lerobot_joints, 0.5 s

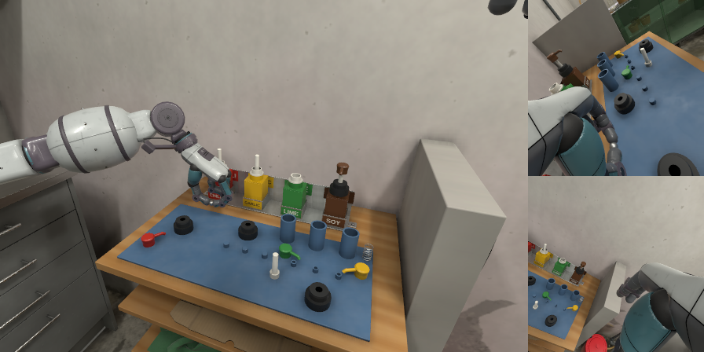R joints 131 70 -52 122 -88 108 -130, 520 -329 510, 0 0 -100, 100 0 0, 119, tips 21 -14 152, 30 130 154, 6 130 155. L joints 87 41 -58 87 91 -71 -40, 785 149 53, 0 0 -100, -25 97 0, 1, tips 24 -42 133, 27 -71 135, 9 -55 81. Torso joints 451. Camera 255 -270 472, 80 40 -44, 46 -89 2
{"right_j1.pos": 130.7, "right_j2.pos": 69.7, "right_j3.pos": -52.4, "right_j4.pos": 121.9, "right_j5.pos": -87.8, "right_j6.pos": 107.9, "right_j7.pos": -129.9, "right_grip.pos": 100, "right_thumb_x.pos": 21.3, "right_thumb_y.pos": -13.6, "right_thumb_z.pos": 151.9, "right_index_x.pos": 29.9, "right_index_y.pos": 129.6, "right_index_z.pos": 153.6, "right_middle_x.pos": 5.8, "right_middle_y.pos": 130.3, "right_middle_z.pos": 154.5, "left_j1.pos": 87.4, "left_j2.pos": 41.4, "left_j3.pos": -57.7, "left_j4.pos": 87.1, "left_j5.pos": 90.9, "left_j6.pos": -71.3, "left_j7.pos": -39.8, "left_grip.pos": 0, "left_thumb_x.pos": 24.2, "left_thumb_y.pos": -42.1, "left_thumb_z.pos": 133.1, "left_index_x.pos": 27.0, "left_index_y.pos": -71.3, "left_index_z.pos": 135.3, "left_middle_x.pos": 8.9, "left_middle_y.pos": -54.8, "left_middle_z.pos": 81.2, "t1.pos": 450.5}

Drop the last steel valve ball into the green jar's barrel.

{"right_j1.pos": 130.7, "right_j2.pos": 69.8, "right_j3.pos": -52.5, "right_j4.pos": 121.9, "right_j5.pos": -87.8, "right_j6.pos": 107.8, "right_j7.pos": -129.9, "right_grip.pos": 100, "right_thumb_x.pos": 21.2, "right_thumb_y.pos": -13.5, "right_thumb_z.pos": 151.9, "right_index_x.pos": 30.0, "right_index_y.pos": 129.5, "right_index_z.pos": 153.6, "right_middle_x.pos": 5.7, "right_middle_y.pos": 130.2, "right_middle_z.pos": 154.5, "left_j1.pos": 95.3, "left_j2.pos": 31.4, "left_j3.pos": -60.1, "left_j4.pos": 79.7, "left_j5.pos": 81.9, "left_j6.pos": -69.6, "left_j7.pos": -21.7, "left_grip.pos": 0, "left_thumb_x.pos": 24.8, "left_thumb_y.pos": -45.0, "left_thumb_z.pos": 132.1, "left_index_x.pos": 27.9, "left_index_y.pos": -68.7, "left_index_z.pos": 134.3, "left_middle_x.pos": 8.9, "left_middle_y.pos": -54.9, "left_middle_z.pos": 81.2, "t1.pos": 450.8}
